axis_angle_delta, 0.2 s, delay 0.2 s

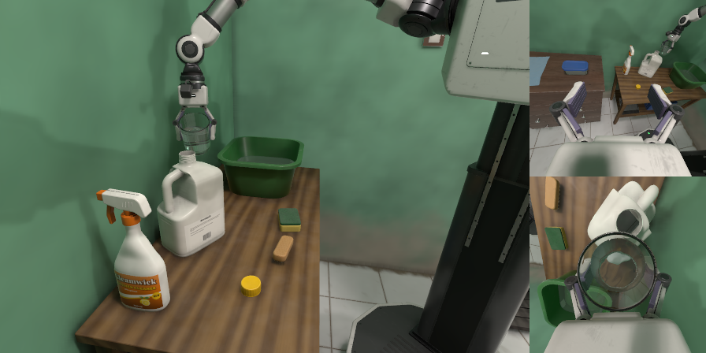R 553 -553 295, 6 13 -99, 87 -49 -1, 76. L 546 277 524, 51 -81 -28, -82 -56 14, 96. Camera 849 184 517, -53 -75 -40, -82 57 2

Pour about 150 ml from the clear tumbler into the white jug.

right position: 0.8 -2.4 -1.2; rotation: -0.78 -0.37 -0.51 1.2; gripper: 6.7
left position: -0.1 0.0 0.0; rotation: -0.52 -0.69 -0.50 0.1
